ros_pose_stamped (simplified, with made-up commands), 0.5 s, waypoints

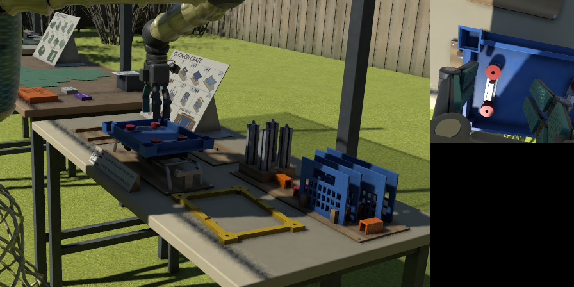R 601 54 160, 1 -1 -100, -5 -100 1, 80. Base. Camera -112 -1554 562, 48 83 -27, 87 -49 5
pose: {position: {x: 0.6014, y: 0.0544, z: 0.1597}, orientation: {x: 1.000, y: -0.025, z: 0.003, w: 0.006}}
gripper: {position: 0.0803}
base: {forward: 0.0000, left: 0.0000, turn_left: 0.000}

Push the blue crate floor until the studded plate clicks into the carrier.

pose: {position: {x: 0.5955, y: 0.0390, z: 0.1607}, orientation: {x: 0.988, y: 0.157, z: 0.005, w: 0.006}}
base: {forward: 0.0001, left: 0.0000, turn_left: 0.000}
